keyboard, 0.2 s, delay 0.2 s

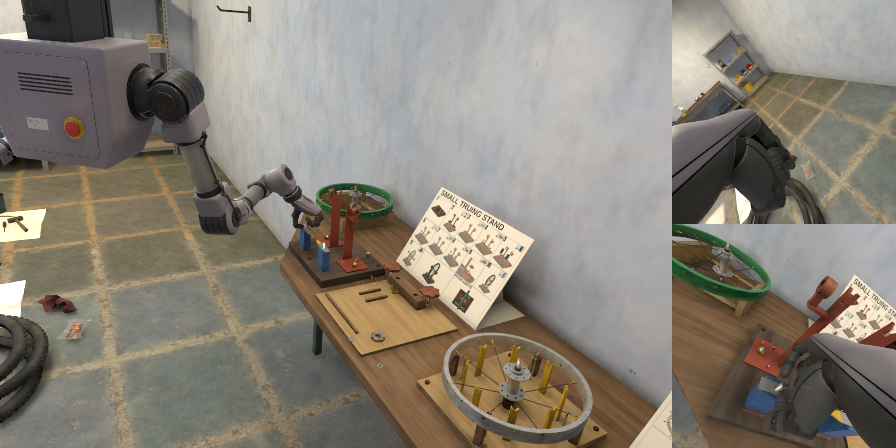R -52 762 1572, -3 100 2, 96 2 27, 12, tips 16 27 108, 23 66 110, 5 43 74, -11 40 66, -27 38 59. L -887 588 1684, 0 100 0, 17 0 -99, 0, tips 21 -44 81, 20 -47 125, 5 -44 74, -11 -40 66, -27 -38 60. Base. Camera 871, 3 42 90, 100 -6 0

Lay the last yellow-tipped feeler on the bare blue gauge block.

R> d2 x1
